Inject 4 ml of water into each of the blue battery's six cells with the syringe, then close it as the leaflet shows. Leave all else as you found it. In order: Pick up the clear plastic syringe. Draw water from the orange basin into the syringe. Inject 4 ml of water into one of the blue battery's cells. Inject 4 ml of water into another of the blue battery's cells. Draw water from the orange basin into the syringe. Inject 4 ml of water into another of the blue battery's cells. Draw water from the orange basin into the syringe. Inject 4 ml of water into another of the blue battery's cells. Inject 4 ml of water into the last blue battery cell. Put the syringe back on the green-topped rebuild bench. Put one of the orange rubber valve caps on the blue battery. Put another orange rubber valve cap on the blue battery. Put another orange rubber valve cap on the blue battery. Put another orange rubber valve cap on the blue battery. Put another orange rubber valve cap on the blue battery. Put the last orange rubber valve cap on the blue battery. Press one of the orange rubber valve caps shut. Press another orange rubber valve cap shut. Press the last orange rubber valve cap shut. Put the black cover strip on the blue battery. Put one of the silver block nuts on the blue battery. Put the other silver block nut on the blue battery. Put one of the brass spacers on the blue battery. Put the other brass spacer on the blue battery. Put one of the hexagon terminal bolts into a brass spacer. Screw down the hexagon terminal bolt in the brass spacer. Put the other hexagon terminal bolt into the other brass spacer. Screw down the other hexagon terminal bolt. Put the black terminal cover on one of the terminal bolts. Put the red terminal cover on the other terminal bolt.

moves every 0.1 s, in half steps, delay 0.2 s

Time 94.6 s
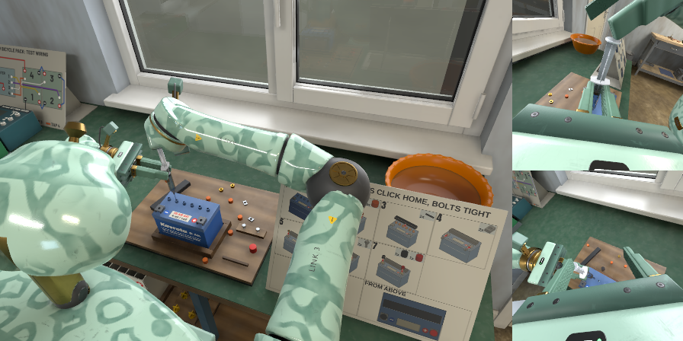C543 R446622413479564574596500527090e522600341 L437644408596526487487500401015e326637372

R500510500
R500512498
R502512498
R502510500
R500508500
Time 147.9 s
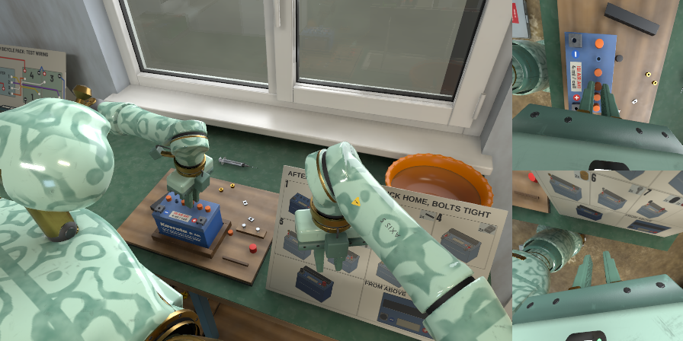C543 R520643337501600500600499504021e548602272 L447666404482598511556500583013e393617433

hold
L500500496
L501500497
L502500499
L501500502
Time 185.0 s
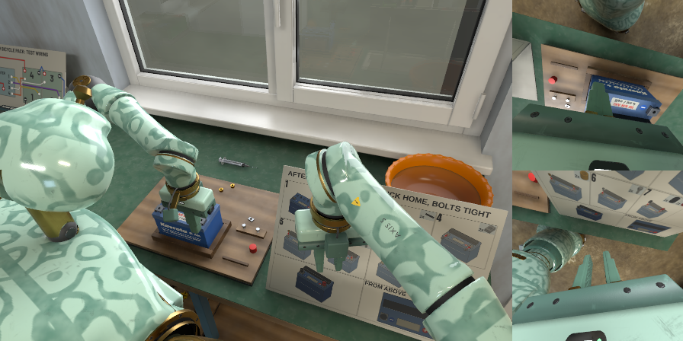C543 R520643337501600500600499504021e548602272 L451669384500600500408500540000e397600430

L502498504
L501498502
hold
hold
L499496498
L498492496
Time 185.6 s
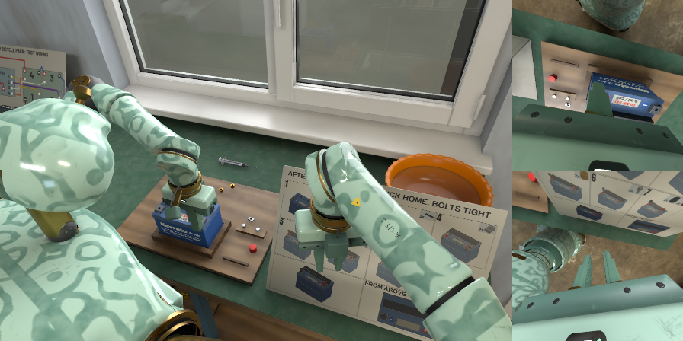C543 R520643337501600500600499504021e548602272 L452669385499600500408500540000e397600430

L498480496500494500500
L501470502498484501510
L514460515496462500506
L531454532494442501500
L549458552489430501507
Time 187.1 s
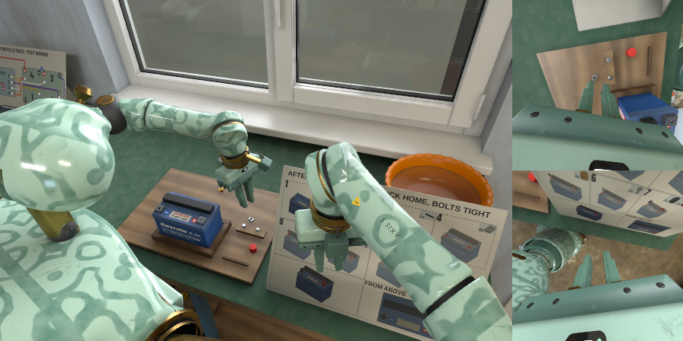C543 R520643337501600500600499504021e548602272 L482681409511599488433499426015e406618429

hold
L499500498
hold
hold
hold
hold
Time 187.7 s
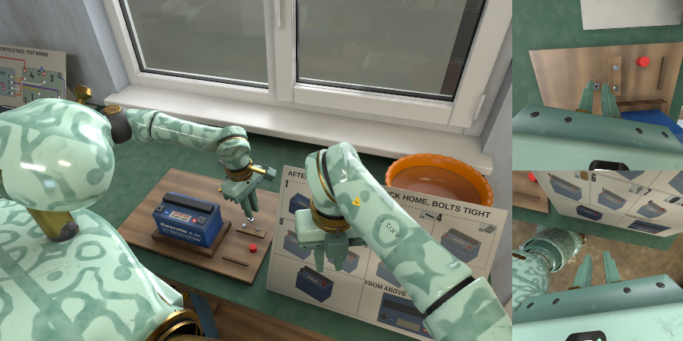C543 R520643337501600500600499504021e548602272 L483686409513598489436500423015e406620429

L501514497
L500530496
L502532495500502500500
L503526496
L501516497
hold
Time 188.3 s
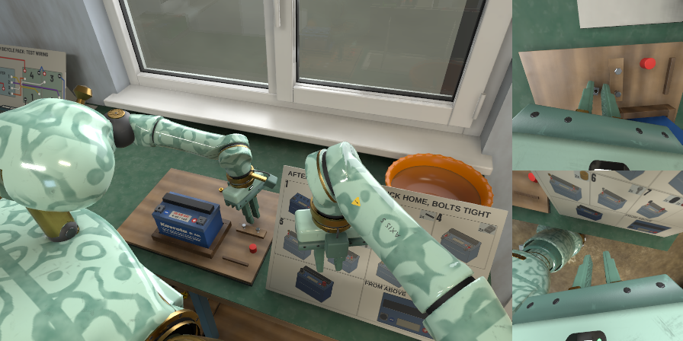C543 R520643337501600500600499504021e548602272 L484692408513598488435500424015e407624429

hold
hold
L500498500502500499485
hold
hold
hold
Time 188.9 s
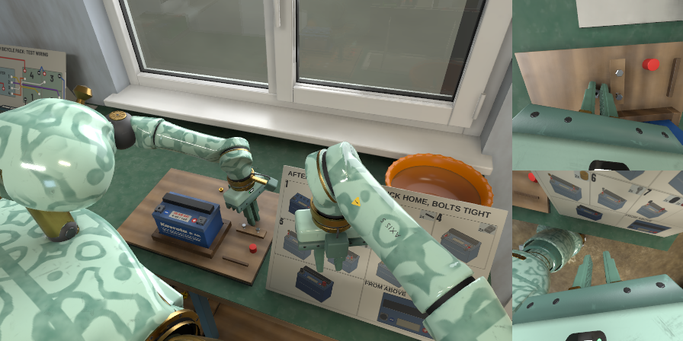C543 R520643337501600500600499504021e548602272 L484693408513599489435501424009e407624429

L496488500500502500500
L492470502500506500500
L484444503500516500500
L470416503500526500500
L453402500500534500500
L437400495499540503500
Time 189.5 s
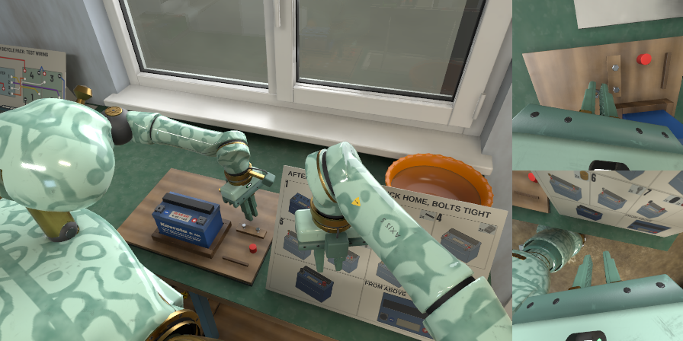C543 R520643337501600500600499504021e548602272 L481684409513599488429501430009e403617430

L419412488499544503500
L405428482499546503500
L392448474499548503500
L384468471499552503500
L381488469499554503500
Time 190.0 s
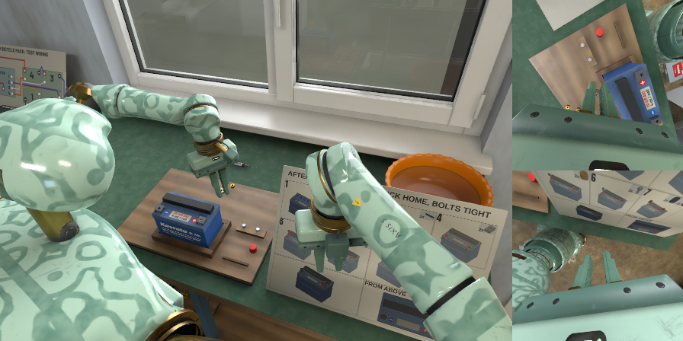C543 R520643337500600500600500504021e548602272 L458660405507599485406501467009e384603433

L382506466499556503500
L390522466499560503500
L405534468499562503500
L430536474501554502500
L459530484501540502500
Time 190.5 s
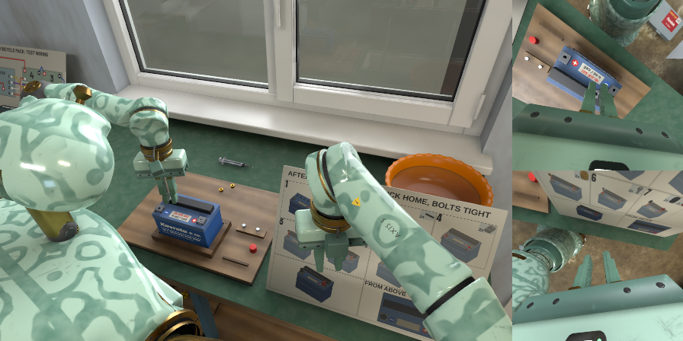C543 R520643337500600500600500504021e548602272 L430661398499599483401501515009e362604432

L480518492499524503500
hold
L497502499
hold
hold
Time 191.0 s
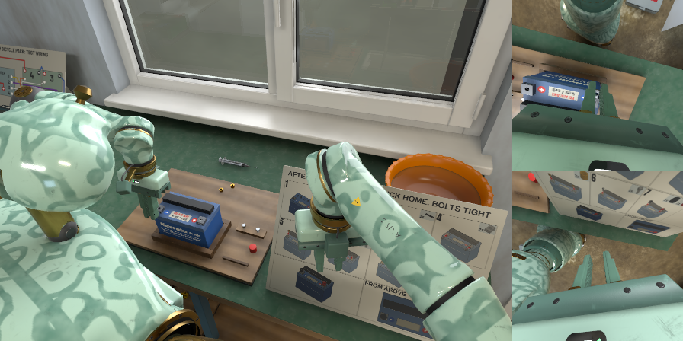C543 R520643337501600500600499504021e548602272 L422667395493598484408500539009e360605432

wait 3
L499500498502502499500
L499504498
L500506500
L500506500
L499506498
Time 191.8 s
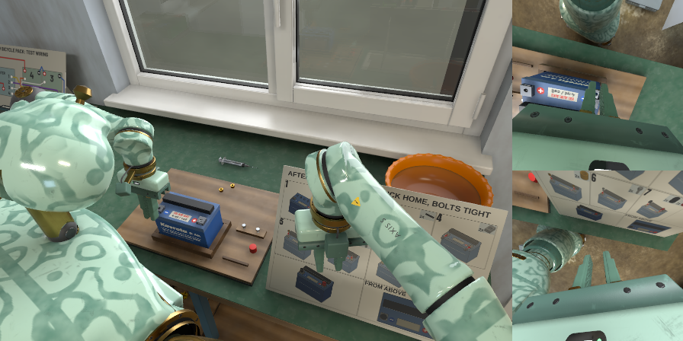C543 R520643337501600500600499504021e548602272 L422668395494599485408500540009e360606432

L497504499
hold
L500500500
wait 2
L499500498
hold
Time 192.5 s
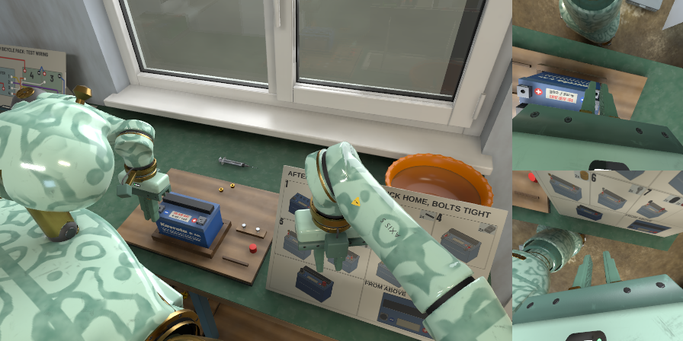C543 R520643337501600500600499504021e548602272 L422669395494599485408500540009e360606432

hold
L500500500
hold
hold
L500502500
L498502501498500501500
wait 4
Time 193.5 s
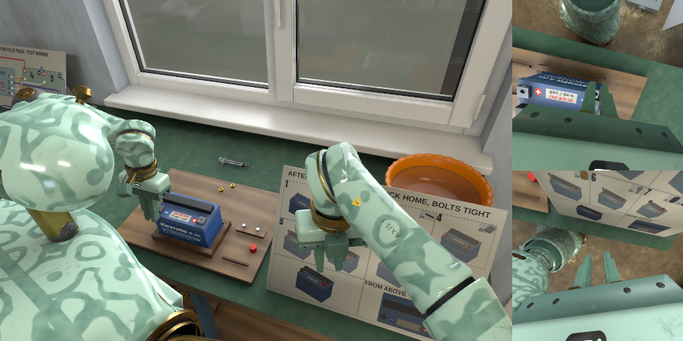C543 R520643337501600500600499504021e548602272 L422669395493598484408500540009e360606432

L500502500
L502500504
L503500507
L503500510
L503500510
L503500507
hold
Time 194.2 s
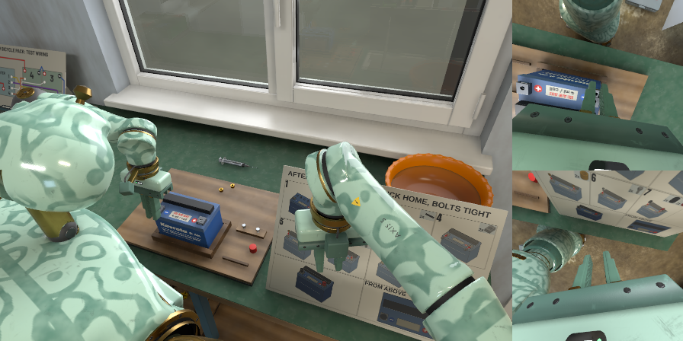C543 R520643337501600500600499504021e548602272 L423669397493598484408500540009e360606432

hold
hold
L499500498500500500510
L499500498500500500507
hold
hold
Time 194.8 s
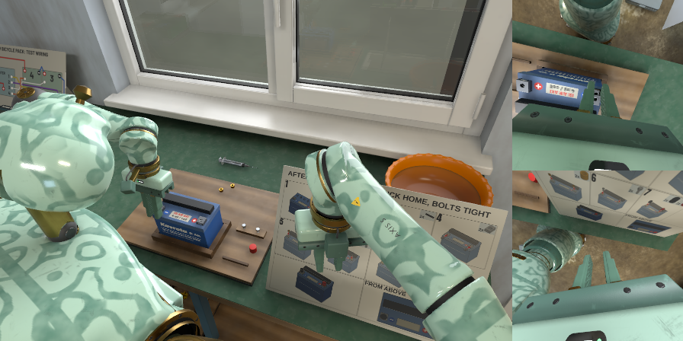C543 R520643337501600500600499504021e548602272 L423669397493598484408500540016e360606432

L496500497509500496500
L496502491526500490500
L495502489528500489500
L498500492514500493500
L499498498504500498484
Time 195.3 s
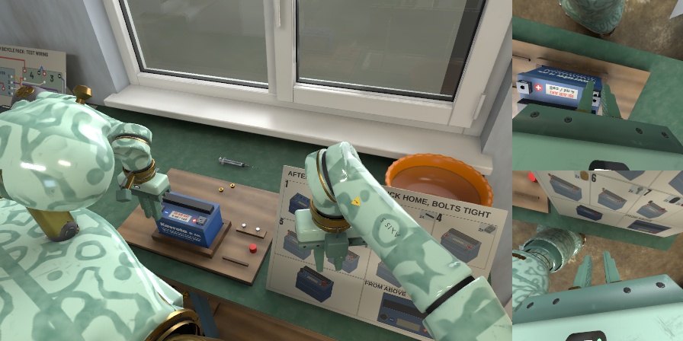C543 R520643337501600500600499504021e548602272 L423669396499600498408500540016e361605432

hold
hold
hold
L501500502
L503500505
L502500508502500499500
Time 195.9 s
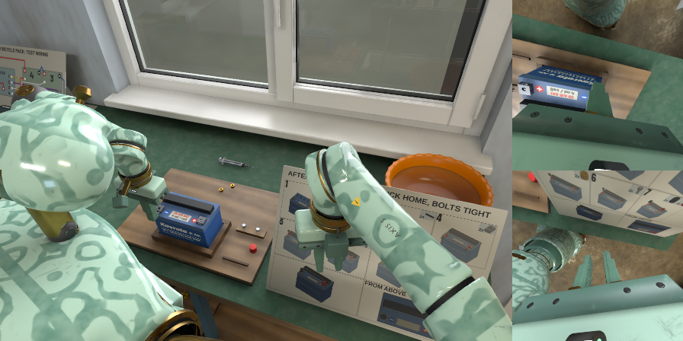C543 R520643337501600500600499504021e548602272 L423669396500600500408500540000e361605432

L502500508
L503500505
L502498504
L502498504
hold
